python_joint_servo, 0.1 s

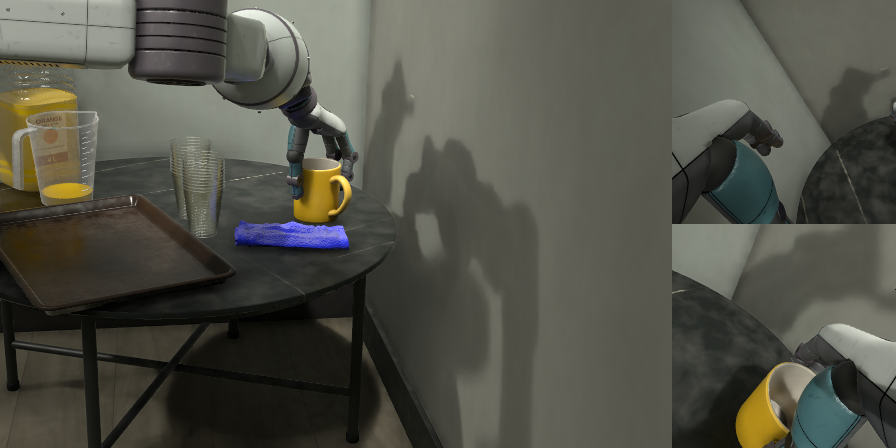R joints 135 40 -104 77 63 -45 49, 1033 -237 465, 1 0 -100, 100 5 1, 74, tips 21 10 153, 30 106 155, 6 104 154. L joints 125 32 -42 118 49 -115 56, 790 100 855, 14 0 -99, -99 0 -14, 119, tips 21 14 152, 30 -130 154, 6 -130 154. Torso joints 32. Camera -138 -1476 1001, 66 67 -34, 72 -69 4
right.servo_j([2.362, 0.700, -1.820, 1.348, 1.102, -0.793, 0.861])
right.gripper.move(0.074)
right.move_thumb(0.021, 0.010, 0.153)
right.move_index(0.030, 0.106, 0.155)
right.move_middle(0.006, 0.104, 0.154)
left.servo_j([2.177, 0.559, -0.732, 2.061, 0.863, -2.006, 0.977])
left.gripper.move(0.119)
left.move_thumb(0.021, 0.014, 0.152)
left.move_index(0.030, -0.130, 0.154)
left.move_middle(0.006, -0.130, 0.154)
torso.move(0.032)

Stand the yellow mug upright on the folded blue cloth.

right.servo_j([2.366, 0.703, -1.817, 1.354, 1.103, -0.799, 0.861])
right.gripper.move(0.059)
right.move_thumb(0.022, 0.026, 0.152)
right.move_index(0.029, 0.095, 0.154)
right.move_middle(0.006, 0.098, 0.153)
